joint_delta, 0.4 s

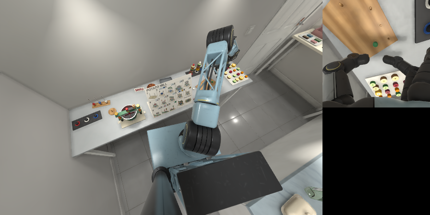R joints 26 68 -32 69 40 53 -55, 675 -568 114, 2 1 -100, 98 -18 2, 32, tips 0 -29 158, 30 125 157, 0 26 160, -30 125 156. Torso joints 703. Base. Camera 2 189 984, 44 -10 -89, -22 -97 0

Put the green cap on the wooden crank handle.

R508540516490513459504501t500501500i500500500m500500500r500499500 B500500500
